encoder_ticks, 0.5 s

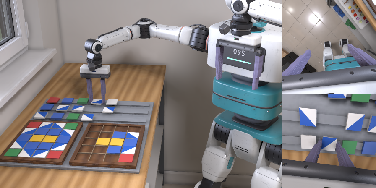R joints 113 90 -117 88 90 -86 -36, 367 -584 32, 0 0 -100, 55 -83 0, 47. L joints 129 29 -86 113 -49 97 -92, 295 79 283, 0 0 -100, 0 -100 0, 128. Torso joints 350. Base. Camera 1394 681 787, -66 -63 -41, -68 73 -2
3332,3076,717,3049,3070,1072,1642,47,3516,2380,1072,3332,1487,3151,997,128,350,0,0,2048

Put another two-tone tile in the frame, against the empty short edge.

3345,3059,745,3064,3075,1031,1669,42,3515,2381,1072,3332,1487,3151,996,128,350,0,0,2048
